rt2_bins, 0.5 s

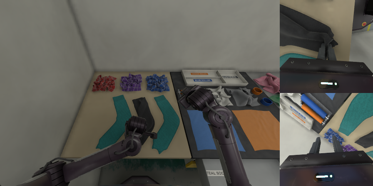R 536 -243 987, 69 -12 -71, -43 73 -54, 36. L 353 39 817, 4 13 -99, -96 28 0, 7. Base. Head 0 49. Camera 132 -1 1466, 66 0 -75, 0 -100 0

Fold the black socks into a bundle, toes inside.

0 128 128 128 128 128 128 172 138 122 153 125 113 128 240 128 128 128 128 128
